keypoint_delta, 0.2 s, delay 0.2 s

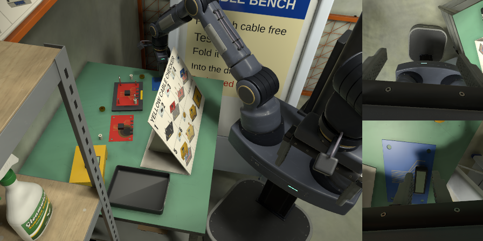R -63 926 1155, 0 100 0, -26 0 97, 28. L 253 476 299, 0 100 0, -75 0 66, 110. Base. Camera 987, 3 74 67, 100 -4 0

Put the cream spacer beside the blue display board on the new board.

R601511479493500500505500502 L500500500500500500500500500 B500500500
